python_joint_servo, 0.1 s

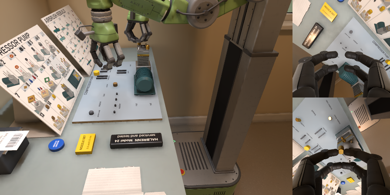R joints -24 -27 54 92 122 151 -4, 388 -41 1001, 7 10 -99, -84 54 0, 10, tips 18 -13 131, 18 13 131, -18 6 130, -18 -5 130. L joints 6 -14 68 59 121 146 -114, 490 238 1007, 0 0 -100, 65 -76 0, 15, tips 19 15 131, 18 -16 131, -18 -15 130, -18 15 130. Torso joints 826. Base. Camera 390 846 1278, -4 -83 -55, -100 5 0
right.servo_j([-0.422, -0.464, 0.951, 1.604, 2.123, 2.632, -0.063])
right.gripper.move(0.010)
right.move_thumb(0.018, -0.013, 0.131)
right.move_index(0.018, 0.013, 0.131)
right.move_middle(-0.018, 0.006, 0.130)
right.move_ring(-0.018, -0.005, 0.130)
left.servo_j([0.098, -0.253, 1.182, 1.026, 2.116, 2.551, -1.989])
left.gripper.move(0.015)
left.move_thumb(0.019, 0.015, 0.131)
left.move_index(0.018, -0.016, 0.131)
left.move_middle(-0.018, -0.015, 0.130)
left.move_ring(-0.018, 0.015, 0.130)
torso.move(0.826)
base.move(0.000, 0.000, 0.000)

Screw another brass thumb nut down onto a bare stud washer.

right.servo_j([-0.443, -0.405, 0.839, 1.686, 2.031, 2.660, 0.431])
right.gripper.move(0.000)
right.move_thumb(0.018, -0.008, 0.128)
right.move_index(0.018, 0.004, 0.126)
right.move_middle(-0.018, -0.002, 0.126)
right.move_ring(-0.018, 0.002, 0.126)
left.servo_j([0.098, -0.251, 1.175, 1.028, 2.119, 2.547, -1.985])
torso.move(0.828)
